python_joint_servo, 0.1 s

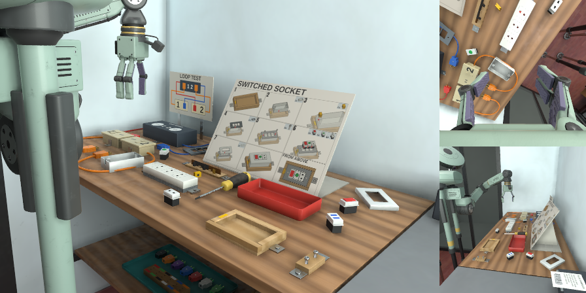R joints -68 112 61 107 59 109 35, 615 57 239, -1 0 -100, -100 -9 1, 90. Torso joints 584. Base. Camera -281 -521 384, 91 33 -27, 35 -94 4
arm.servo_j([-1.190, 1.954, 1.069, 1.862, 1.023, 1.901, 0.611])
arm.gripper.move(0.090)
torso.move(0.584)
base.move(0.000, 0.000, 0.000)

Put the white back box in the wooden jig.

arm.servo_j([-1.256, 1.946, 1.190, 1.847, 1.091, 1.807, 0.411])
torso.move(0.583)
